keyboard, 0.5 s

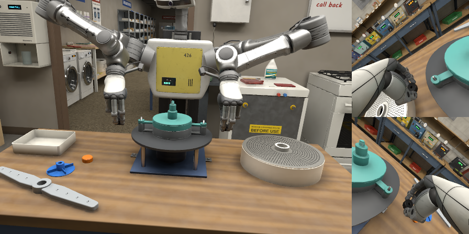R -179 287 836, 1 100 0, 8 0 -100, 17, tips 16 32 133, 27 66 135, 6 66 135, -11 47 60. L 172 288 813, 1 100 1, -8 0 100, 18, tips 15 -31 134, 26 -65 136, 7 -66 135, -11 -47 60. Base. Camera 1245, 1 31 95, 100 -4 0

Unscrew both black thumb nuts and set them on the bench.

R> a16 f85 s1 e6 x15 L> d14 f83 s2 e6 x15 thumb 0 -1 -1 index 0 1 -1
